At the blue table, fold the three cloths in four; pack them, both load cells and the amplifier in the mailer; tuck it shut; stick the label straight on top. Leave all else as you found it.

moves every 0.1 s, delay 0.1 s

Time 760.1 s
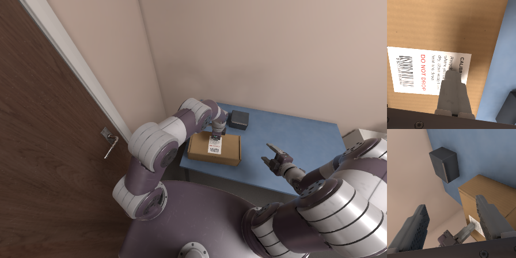C555 R592671336482549585487585448070e594575280 L532695365504600503524496597000e500589324

L499505500
L499503499
L499502499
hold
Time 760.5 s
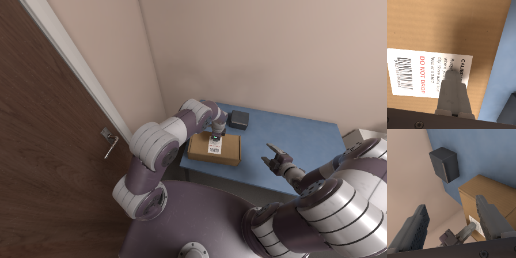C555 R592671336482549585487585448070e594575280 L532697365504600503524496597000e500590324

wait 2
L499497499
L498493498
L498493494
L497496489
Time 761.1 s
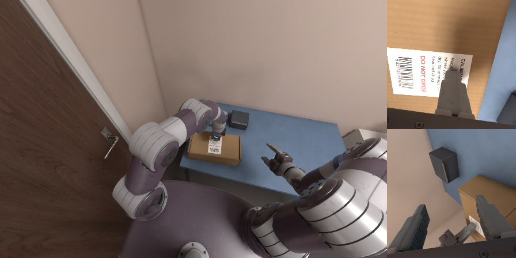C555 R592671336482550585487584448070e594575280 L532696365504600503524496597000e500589324

L497498486
L497499486
L497500486
L497500487
